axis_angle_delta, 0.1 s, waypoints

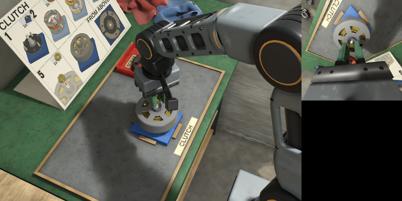R 427 -152 132, 1 0 -100, 58 82 0, 18. Base. Camera 180 355 822, 29 -56 -78, -90 -44 -2

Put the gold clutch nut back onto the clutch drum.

position: 0.0 0.0 0.0; rotation: -0.18 -0.18 -0.97 0.1; gripper: 0.0
base: 0.0 0.0 0.0
